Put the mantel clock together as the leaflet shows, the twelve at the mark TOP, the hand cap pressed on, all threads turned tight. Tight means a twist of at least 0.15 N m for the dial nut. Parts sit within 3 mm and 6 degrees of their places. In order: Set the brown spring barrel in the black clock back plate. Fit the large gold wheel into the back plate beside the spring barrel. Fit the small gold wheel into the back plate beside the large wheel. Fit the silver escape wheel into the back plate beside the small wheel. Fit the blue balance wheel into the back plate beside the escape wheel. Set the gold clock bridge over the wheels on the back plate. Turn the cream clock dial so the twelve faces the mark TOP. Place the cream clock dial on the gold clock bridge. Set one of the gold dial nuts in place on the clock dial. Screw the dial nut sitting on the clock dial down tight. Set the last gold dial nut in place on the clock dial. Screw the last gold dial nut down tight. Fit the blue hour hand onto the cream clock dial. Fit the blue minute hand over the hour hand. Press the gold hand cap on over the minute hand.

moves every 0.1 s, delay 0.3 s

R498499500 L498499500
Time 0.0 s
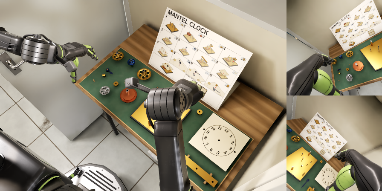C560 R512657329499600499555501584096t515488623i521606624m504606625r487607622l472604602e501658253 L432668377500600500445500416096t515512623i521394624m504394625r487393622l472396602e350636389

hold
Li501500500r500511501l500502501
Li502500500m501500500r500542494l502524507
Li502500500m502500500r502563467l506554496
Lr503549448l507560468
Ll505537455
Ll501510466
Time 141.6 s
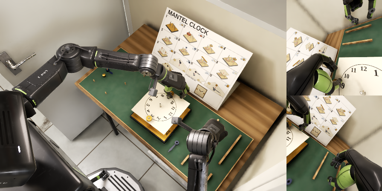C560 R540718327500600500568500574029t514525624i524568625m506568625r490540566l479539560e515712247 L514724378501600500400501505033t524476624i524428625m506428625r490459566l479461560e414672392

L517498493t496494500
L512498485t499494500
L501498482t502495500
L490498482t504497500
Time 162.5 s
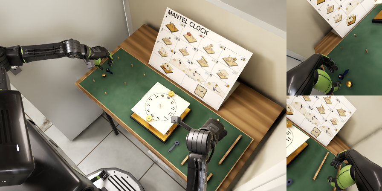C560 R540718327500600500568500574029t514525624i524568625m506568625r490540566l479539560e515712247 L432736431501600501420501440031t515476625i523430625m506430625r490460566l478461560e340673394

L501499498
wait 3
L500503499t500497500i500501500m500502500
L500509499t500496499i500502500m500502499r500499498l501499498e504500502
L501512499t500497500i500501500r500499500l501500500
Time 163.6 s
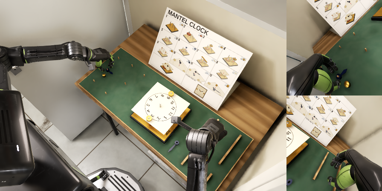C560 R540718327500600500568500574029t514525624i524568625m506568625r490540566l479539560e515712247 L433741431501600501420501441025t515472624i523432625m506433625r490459565l479461559e342674395

hold
L500499499
Lt500496500i500505500m500505500
Lm500509500
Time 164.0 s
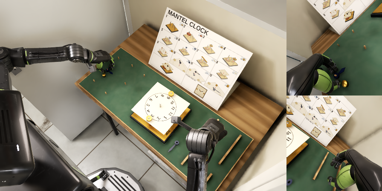C560 R540718327500600500568500574029t514525624i524568625m506568625r490540566l479539560e515712247 L433744431501600501420501441024t515473624i523434625m506433625r490460566l478461559e342675395

Lt500495500i500505500m500504500
Lt500496500i500505500m500504500
Lt500496500
Lt500496500
Lt500497499i500502499m500501499
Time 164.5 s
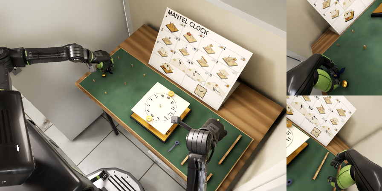C560 R540718327500600500568500574029t514525624i524568625m506568625r490540566l479539560e515712247 L433744431501600501420501440014t515469624i523439625m506440625r490460566l478461559e342675395

Lr500500498l501500498
Lr500500497
Ll501500497
Lr500499498l500499498
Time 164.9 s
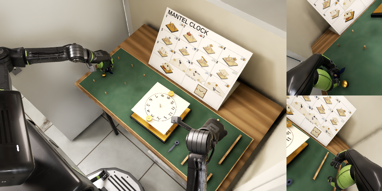C560 R540718327500600500568500574029t514525624i524568625m506568625r490540566l479539560e515712247 L433744431501600501420501441012t515468625i524441625m506441625r490460566l478461559e342675395

hold
hold
L500496499
L500492498
L500486498
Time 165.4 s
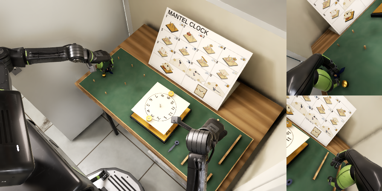C560 R540718327500600500568500574029t514525624i524568625m506568625r490540566l479539560e515712247 L433744431501600501420501441012t515468624i524441625m506441625r490459562l479460556e342675395

L499482498
L499480499r500500499
L500482499
L500489499
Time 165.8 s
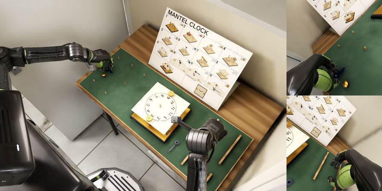C560 R540718327500600500568500574029t514525624i524568625m506568625r490540566l479539560e515712247 L433740430501600501420501440012t515467624i524441625m506440625r490459562l479460556e341673395

hold
hold
hold
L506497493
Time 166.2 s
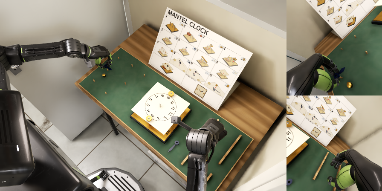C560 R540718327500600500568500574029t514525624i524568625m506568625r490540566l479539560e515712247 L433734430501600501420501441012t515467624i524441625m506441625r490459562l479460556e340672394

L513494486500501500500
L524490475500502500500
L533488467500503500500
L537487463500503500500
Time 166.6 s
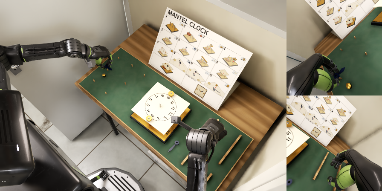C560 R540718327500600500568500574029t514525624i524568625m506568625r490540566l479539560e515712247 L435734428501600501419501441012t515467624i524441625m506441625r490459562l479460556e342672395

L539486461500503500500e532506510
L538486461500502500500e536503510
L538486461500503500500
L538487461500503500500
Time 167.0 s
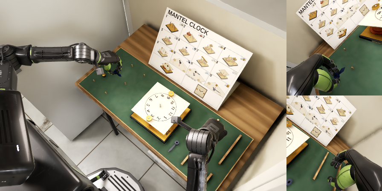C560 R540718327500600500568500574029t514525624i524568625m506568625r490540566l479539560e515712247 L451729413501600501417501444012t515467624i524441625m506441625r490459562l479460556e353675399

L538486461500503500500
L538486461500503500500
L538486462500503500500
L538486462e551499496
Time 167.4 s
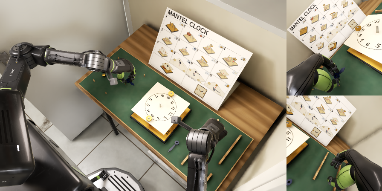C560 R540718327500600500568500574029t514525624i524568625m506568625r490540566l479539560e515712247 L467723396501600500415501448012t515467624i524441625m506441625r490459562l479460556e371677401

L538487462500502500500e551497493
L538488461500503499500e549496490
L536490463500503499500
L531494467500503500500
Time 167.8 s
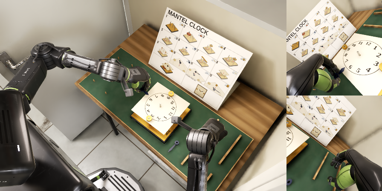C560 R540718327500600500568500574029t514525624i524568625m506568625r490540566l479539560e515712247 L484718380500600500413500451012t515467624i524441625m506441625r490459562l479460556e392677400

L523498475
L512499487
Lt501497500
L498499500
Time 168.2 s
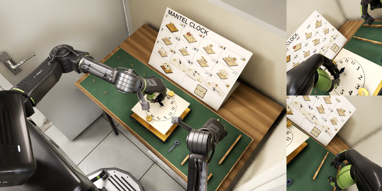C560 R540718327500600500568500574029t514525624i524568625m506568625r490540566l479539560e515712247 L498716366500600500411500454012t515467624i524441625m506441625r490459562l479460556e409677394

hold
hold
hold
L498499500
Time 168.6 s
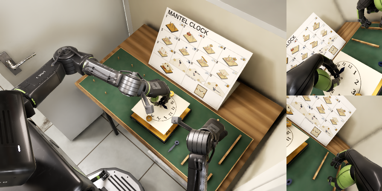C560 R540718327500600500568500574029t514525624i524568625m506568625r490540566l479539560e515712247 L499716365500600500411500454011t516467625i524441625m506441625r490459562l479460556e411677393

L498499501
hold
hold
hold
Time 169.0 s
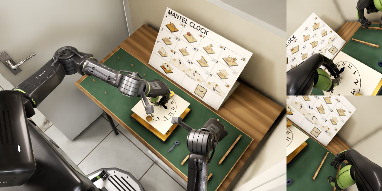C560 R540718327500600500568500574029t514525624i524568625m506568625r490540566l479539560e515712247 L499716365500600500411500454011t516467625i524441625m506441625r490459562l479460556e410677393

L498503501
L497507501
L497508501
L498506500
L499503500
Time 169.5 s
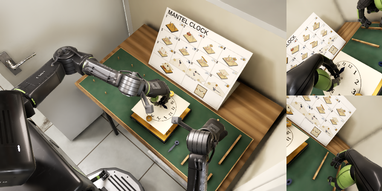C560 R540718327500600500568500574029t514525624i524568625m506568625r490540566l479539560e515712247 L499717365500600500411500454011t516467625i524441625m506441625r490459562l479460556e410678393

hold
hold
hold
L499502500
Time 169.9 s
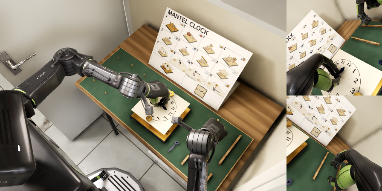C560 R540718327500600500568500574029t514525624i524568625m506568625r490540566l479539560e515712247 L498719365500600500411500454011t516467625i524441625m506441625r490459562l479460556e410679393

L499505500
L498507499
L498508499
L498508500
L499506500t500498499m500501500
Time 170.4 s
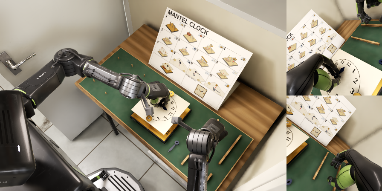C560 R540718327500600500568500574029t514525624i524568625m506568625r490540566l479539560e515712247 L498721365500600500411500454011t516467625i524441625m506441625r490459562l479460556e409680393

L499503500t500499500i500501500
Lt500501500i500499500m500499500
Lt500503500i500496500m500497500
Lt500505500i500494500m500494500
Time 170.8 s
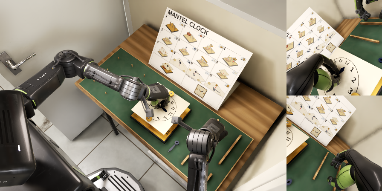C560 R540718327500600500568500574029t514525624i524568625m506568625r490540566l479539560e515712247 L499724365500600500411500454011t516467625i524441625m506440625r490459562l479460556e409682392

Lt500508500i500493500m500493500r500500502l500500501
Lm500496500l500500502
Lt499506500m500498500r500500502
L498499498t499509499i500495500m500495500r500500502l500500502
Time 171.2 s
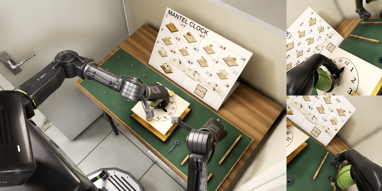C560 R540718327500600500568500574029t514525624i524568625m506568625r490540566l479539560e515712247 L499725365500600500411500454019t516470624i524436625m506436625r490459562l479460556e409682392

L501498494501500498500t499509499
L505498490502500497500t500504500r500500502e507499497
L510498490502500497500t500499500r500501501l501501501
L514498492t500497501
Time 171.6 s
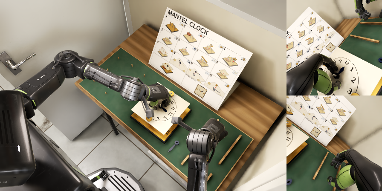C560 R540718327500600500568500574029t514525624i524568625m506568625r490540566l479539560e515712247 L499725365501600500411501454034t515479624i524430625m506430625r490459565l478460558e410682392

L517498497
L518498502t500498500
L516499507
L512499511
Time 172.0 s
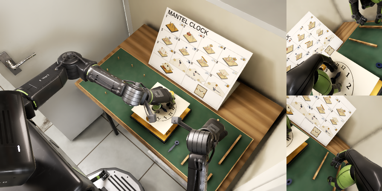C560 R540718327500600500568500574029t514525624i524568625m506568625r490540566l479539560e515712247 L504724361504600502411504454037t515480624i524428625m506428625r490460566l479461560e415682389

L508498513
L505498513
L502499510
L500498506
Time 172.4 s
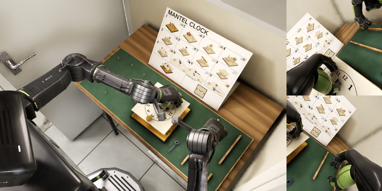C560 R540718327500600500568500574029t514525624i524568625m506568625r490540566l479539560e515712247 L511724365503600502411504454035t515479624i524428625m506428625r490460566l479461560e418681388

L499494501500500500500
L499488497
L498480497499500502500e504487501
L496475501498500503500e503482503
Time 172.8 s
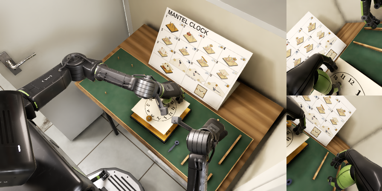C560 R540718327500600500568500574029t514525624i524568625m506568625r490540566l479539560e515712247 L512724368504600502411504454035t515478624i524428625m506428625r490460566l479461560e418681388

L485480514
L471488526499500501500
L464493531
L464495531
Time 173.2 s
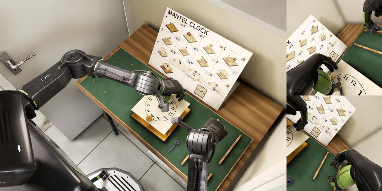C560 R540718327500600500568500574029t514525624i524568625m506568625r490540566l479539560e515712247 L511716368501600500411501454035t515478624i524428625m506428625r490460566l479461560e417675390

L472496524
L481497515
L491498507
hold
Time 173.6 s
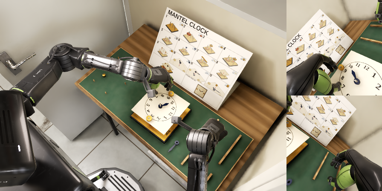C560 R540718327500600500568500574029t514525624i524568625m506568625r490540566l479539560e515712247 L497713381501600500411501454035t515478624i524428625m506428625r490460566l479461560e402675397

hold
hold
R491501500500494500500i500501501m500501500 L492499504500499500500
R483504501500487500500 L483499510500497500500
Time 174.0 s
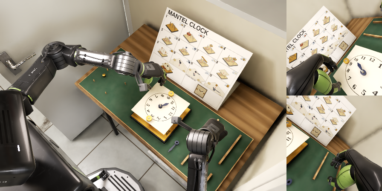C560 R540718327500600500568500574029t514525624i524568625m506568625r490540566l479539560e515712247 L494713384501600500411500454035t515478624i524428625m506428625r490460566l479461560e399675398

R475508503500480499500 L471501518500495500500e474497507
R468510504500474499500 L461502525500493500500
R465511504500472500500 L455502529500492500500
R465512503501471501500 L452502530500492500500
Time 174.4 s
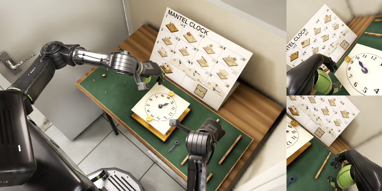C560 R536719327500600500558500582030t514525624i524569626m506569625r490540566l479539560e514713245 L490713387500600500412500452035t515478624i524428625m506428625r490460566l479461560e393675400

R467513503501472501500 L453502530500492500500
R470514503500475500500 L454502530500492500500
R478519502500482500500 L454502530500491500500e456494496
R487523501500489500500 L455502529500492500500e458491494
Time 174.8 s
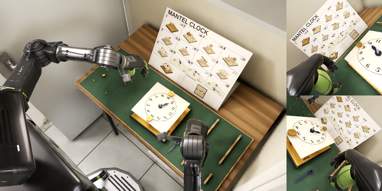C560 R522725329500600500520500598030t514525624i524569626m506569625r490540566l479539560e512715240 L471714400501600500419501442035t515478624i524428625m506428625r490460566l479461560e373675402

R494522500 L455502529500492501500
R498518499 L458503526500492501500
R500510499 L469501520501494500500
L480500512500497500500
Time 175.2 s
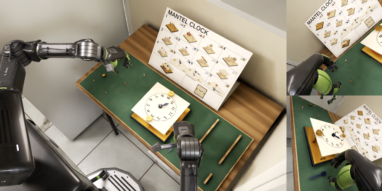C560 R513733330500600500496500600030t514525624i524569626m506569625r490540566l479539560e510717238 L451716413501600500426501432035t515478624i524428625m506428625r490460566l479461560e354672400

L490499506500498500500
hold
L500499499
hold
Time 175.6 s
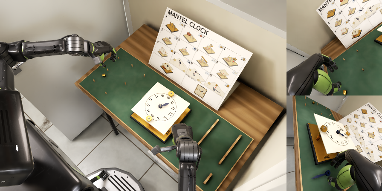C560 R513737330500600500496500600030t514525624i524569626m506569625r490540566l479539560e509718237 L439716421501600500432501427035t515478624i524428625m506428625r490460566l479461560e345670397

hold
hold
hold
L501498498
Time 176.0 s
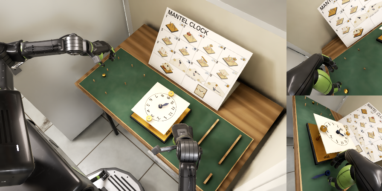C560 R513737330500600500496500600030t514525624i524569626m506569625r490540566l479539560e509718237 L439716421501600501432501426035t515478624i524428625m506428625r490460566l479461560e345670397

hold
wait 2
R500504499t501503499i500497499m500499499
R500510499t501505499i499496499m500498499r500500498l500500498
R500513499t501502500i500498500m500499500r500499500l501500500
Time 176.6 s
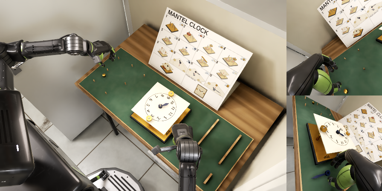C560 R513737330500600500496500600030t514525624i524569626m506569625r490540566l479539560e509718237 L440716421501600501432501426035t515478624i524428625m506428625r490460566l479461560e345670397

R500513499t500502500i500499500r500500498l500500499
R500511499r500500498l500501498
R500508499t500499500i500501500m500499500r500500501l500500501
R499504499i500501500
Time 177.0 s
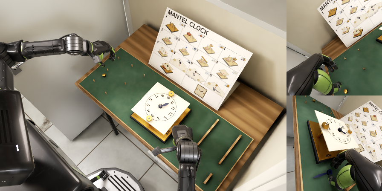C560 R514742330500600500496500600024t515528624i524566625m506568625r490540565l479539559e507719236 L440716421501600501432501426035t515478624i524428625m506428625r490460566l479461560e345670397

R499501499
hold
Rt500504500i500495500m500495500
Rt500501500i500499500m501500500
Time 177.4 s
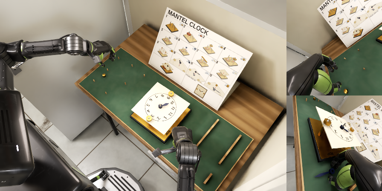C560 R514745331500600500496500600025t515528624i524567625m506567625r490540566l479539560e506719236 L440716421501600501432501426035t515478624i524428625m506428625r490460566l479461560e345670397

Rt500503500i500499500m500499500r500500498l500500498
Rt500503500i500499500m500499500r500500497
Rl500500498
Rr500501498l500501498
Rt500503500i500498500m500499500r500501498
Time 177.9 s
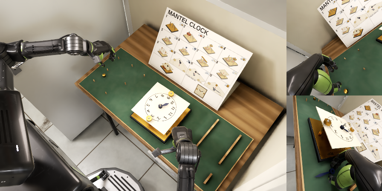C560 R513745330500600500496500600020t515530624i524565625m506565625r490540565l479539558e506719236 L440716421501600501432501426035t515478624i524428625m506428625r490460566l479461560e345670397

Rm500499500
Rm500499500
Rt500503499i500498500m500498500
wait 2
Rt500502500m500499500
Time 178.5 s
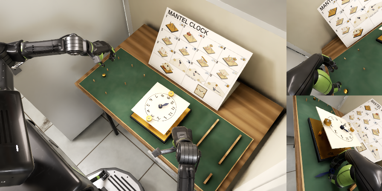C560 R514745330500600500496500600015t515532624i524562625m506563625r490541562l478540556e506719236 L440716421501600501432501426035t515478624i524428625m506428625r490460566l479461560e345670397

hold
hold
Rt500503499i499498499m500498499
hold
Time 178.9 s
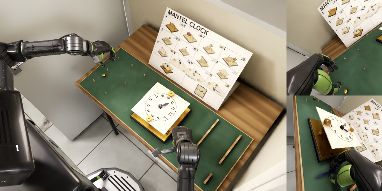C560 R514745331500600500496500600013t515533624i524561625m506562625r490541562l478540556e506719236 L440716421501600501432501426035t515478624i524428625m506428625r490460566l479461560e345670397

hold
hold
hold
hold
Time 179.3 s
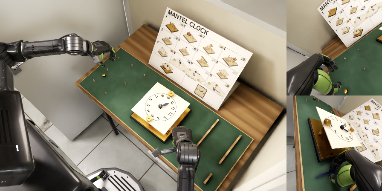C560 R513745330500600500496500600013t515534624i523561625m506561625r490541562l478540556e506719236 L440716421501600501432501426035t515478624i524428625m506428625r490460566l479461560e345670397

R500495499
R499490499
R499479499
R499471499
R500471499
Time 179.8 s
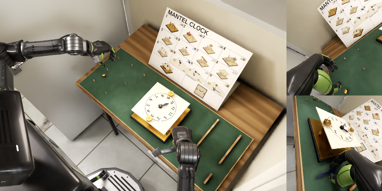C560 R513743330500600500496500600013t515534624i523561625m506561625r490541562l478540556e507719236 L440716421501600501432501426035t515478624i524428625m506428625r490460566l479461560e345670397

R500477499
R500487499
R500495499
hold
